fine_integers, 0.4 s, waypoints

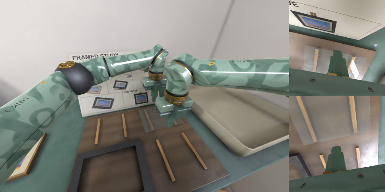R 518 -8 64, 0 0 -100, 51 -86 0, 0. L 658 77 64, 1 1 -100, 51 -86 -1, 0. Base. Camera 259 23 368, 79 21 -58, 26 -97 0
51832,-751,6370,-30300,-8298,-4,0,65840,7708,6448,-30190,-8284,-136,0,0,0,0

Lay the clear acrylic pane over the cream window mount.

51806,-784,6393,-30305,-8285,-2,0,65815,7546,6484,-30196,-8253,-152,0,11,-18,-3
